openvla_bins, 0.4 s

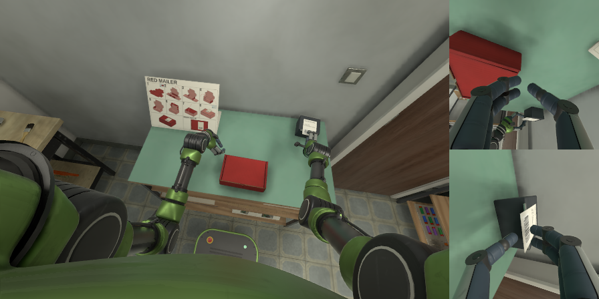R 479 -74 1021, 28 -62 73, 10 -74 -66, 20, tips 0 -19 146, 12 18 147, -12 18 146. L -19 -8 928, 47 35 81, -14 -88 46, 10, tips 0 14 146, 12 -13 147, -12 -13 147. Base. Camera 935, 0 -49 -87

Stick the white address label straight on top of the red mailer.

130 124 131 128 128 128 41 128 128 128 128 128 128 128 128 128 128 128 128 128 128 128 21 128 128 128 128 128 128 128 128 128 128 128 128
